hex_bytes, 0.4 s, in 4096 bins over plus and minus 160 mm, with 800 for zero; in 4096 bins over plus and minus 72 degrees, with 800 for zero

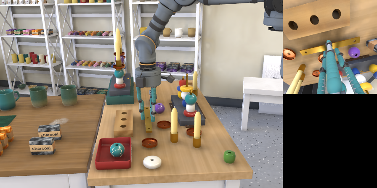R 16 489 1061, 0 100 0, -52 0 85, 37. Base. Camera 519, -1 35 94, 100 3 0

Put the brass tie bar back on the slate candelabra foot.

5BF900461800800800BBE800800800
